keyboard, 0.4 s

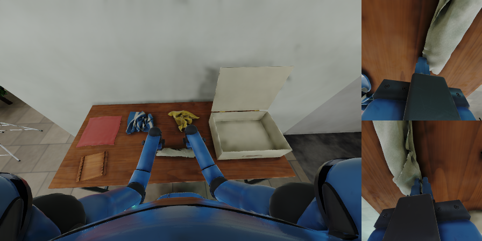R 60 825 371, 0 100 0, -5 0 100, 9. L -153 841 367, 0 100 0, 5 0 -100, 0. Base. Camera 858, 0 80 60, 100 0 0

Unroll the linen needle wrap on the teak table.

R> s2 x5 L> f2 s1
